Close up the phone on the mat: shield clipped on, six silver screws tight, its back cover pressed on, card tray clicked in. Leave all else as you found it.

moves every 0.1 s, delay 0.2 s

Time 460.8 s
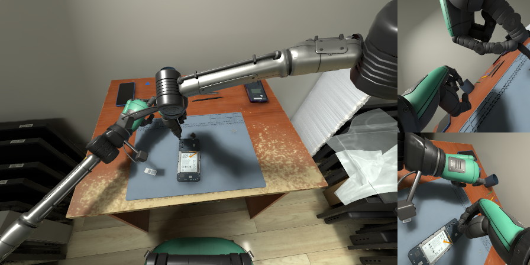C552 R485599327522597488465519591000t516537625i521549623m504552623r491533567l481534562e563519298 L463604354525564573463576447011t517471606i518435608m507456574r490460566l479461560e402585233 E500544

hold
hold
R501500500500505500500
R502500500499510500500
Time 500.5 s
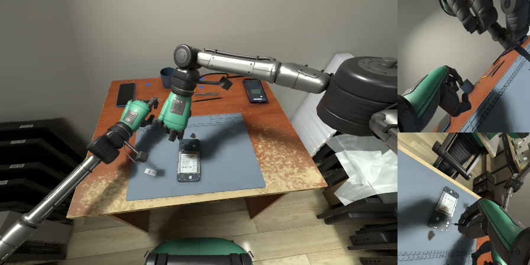C552 R487599326485597519475515404000t514535624i521550623m504552623r491533567l481534562e564537297 L462605355525564573463576447011t517471606i518435608m507456574r490460566l479461560e403586233 E500544

hold
hold
R499500499500502500500
R499500499500503500500
hold
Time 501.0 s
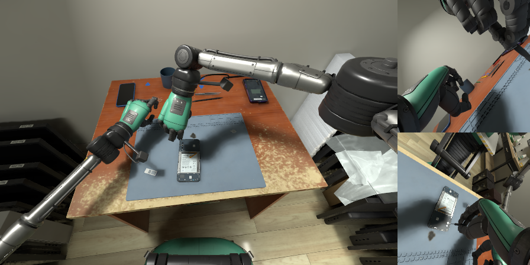C552 R486599326486597519473515405000t514535624i521550623m504552623r491533567l481534562e565538297 L463605355525564573463576447011t517471606i518435608m507456574r490460566l479461560e403586233 E500544

R500500499500502500500
hold
hold
R500500500
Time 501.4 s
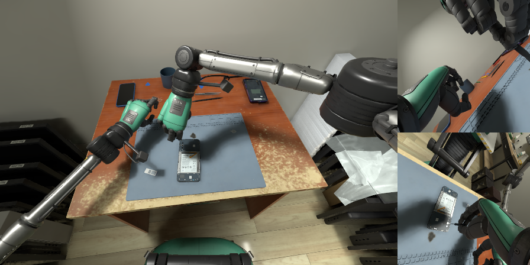C552 R487599326486597519470515406000t514535624i521550623m504552623r491533567l481534562e566538297 L463605355525564573463576447011t517471606i518435608m507456574r490460566l479461560e403586233 E500544

hold
hold
hold
hold
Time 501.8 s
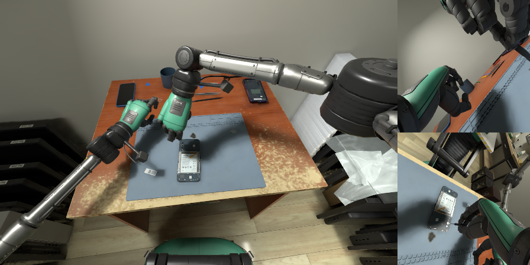C552 R487599326486597519470515406000t514535624i521550623m504552623r491533567l481534562e566538297 L463605355525564573463576447011t517471606i518435608m507456574r490460566l479461560e403586233 E500544

R500501500
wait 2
R500500500500504500500
R500500500500508500500
R500500499500512500500
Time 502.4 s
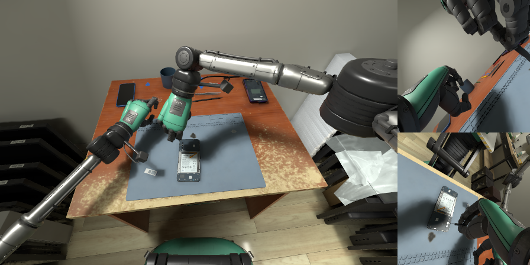C552 R486600326486597520469515406000t514535624i521550623m504552623r491533567l481534562e566538297 L463605355525564573463576447011t517471606i518435608m507456574r490460566l479461560e403586233 E500544

R500500499500515500500
R499500499499517500500e511497499
R499501500499517500500
R500500500500517500500
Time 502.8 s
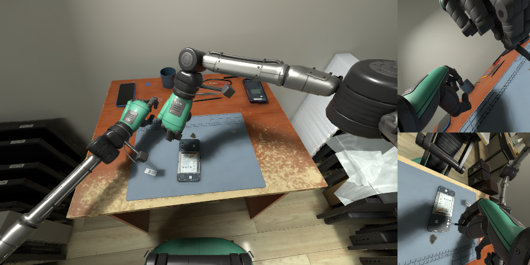C552 R486600325491597522451515414000t514535624i521550623m504552623r491533567l481534562e570538297 L463605355525564573463576447011t517471606i518435608m507456574r490460566l479461560e403586233 E500544

R499500500500516500500
R499500500500516500500
R499500500500517500500
R500500500500517500500
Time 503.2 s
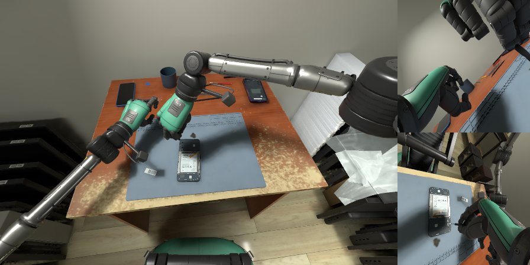C552 R486599326495597523435514425000t513535624i521550623m504552623r491533567l481534562e574537296 L463605355525564573463576447011t517471606i518435608m507456574r490460566l479461560e403585233 E500544

R499500500500517500500
R499500500500516500500e507493499
R499500500500516500500
R499500500500517500500
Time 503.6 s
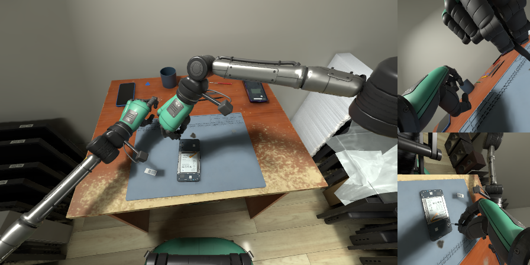C552 R486599325502597523418515445000t513535624i521550623m504552623r491533567l481534562e577535295 L463605355525564573463576447011t517471606i518435608m507456574r490460566l479461560e402586233 E500544

R499500500500516500500
R499500500500514500500
R499500500500511500500
R499500500500506500500
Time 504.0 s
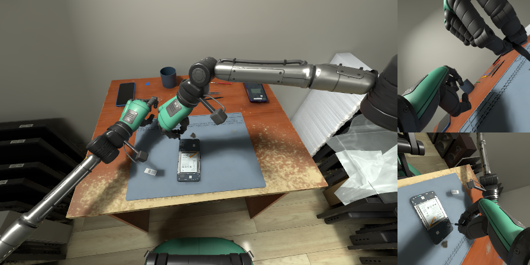C552 R486599325506597523409515462000t513535624i521550623m504552623r491533567l481534562e579533295 L463605355525564573463576447011t517471606i518435608m507456574r490460566l479461560e402585233 E500544

hold
hold
R500500500500504500500
R500500500500509500500
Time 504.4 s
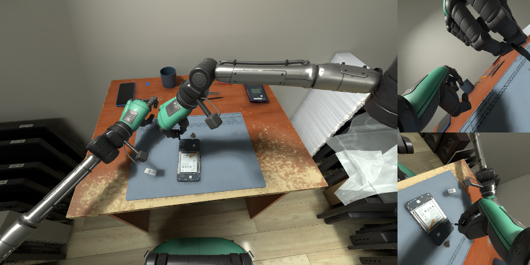C552 R486599326508597522406515470000t514535624i521550623m504552623r491533567l481534562e579532295 L463605355525564573463576447011t517471606i518435608m507456574r490460566l479461560e402585233 E500544

R500500500500514500500e502491500
R499500500500516500500
R499500501500518500500
R499500500500518500500
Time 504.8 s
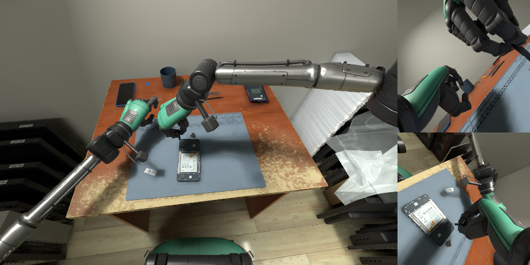C552 R486599326511597521403515483000t514535624i521550623m504552623r491533567l481534562e580529295 L463605354525564573463576447011t517471606i518435608m507456574r490460566l479461560e402586233 E500544

R499500500500518500500
R499500500500518500500
R499500501500519500500
R499500501500519500500e496493501
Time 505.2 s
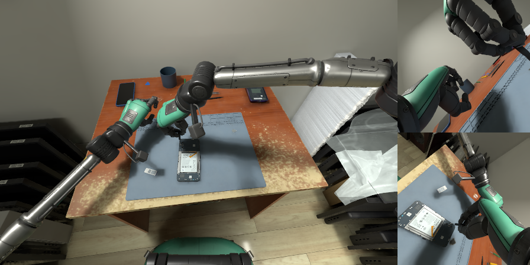C552 R485599325516597516402515511000t513535624i521550623m504552623r491533567l481534562e579527295 L463605354525564573463576447011t517471606i518435608m507456574r490460566l479461560e402585233 E500544

R499500501500518500500
R499500501500518500500
R500501501500518500500
R500500501500518500500
